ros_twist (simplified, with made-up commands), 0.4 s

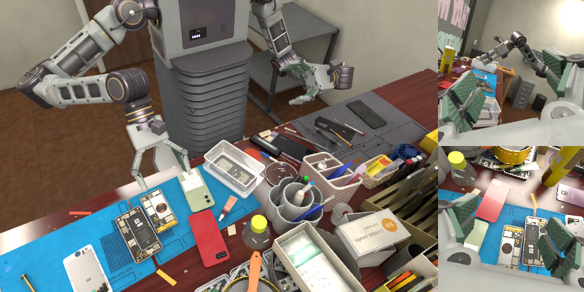R 584 -355 945, 63 4 -77, 1 -100 -4, 97. L 477 95 1008, 1 -98 21, -80 13 59, 95. Camera 999 -431 1505, -59 32 -74, 46 89 1

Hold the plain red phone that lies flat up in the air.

right_twist: {linear: {x: 0.087, y: 0.077, z: -0.035}, angular: {x: 0.00, y: 0.35, z: -0.14}}
right_gripper: {position: 0.091}
left_twist: {linear: {x: 0.014, y: -0.029, z: 0.007}, angular: {x: -0.16, y: 0.25, z: -0.21}}
left_gripper: {position: 0.091}
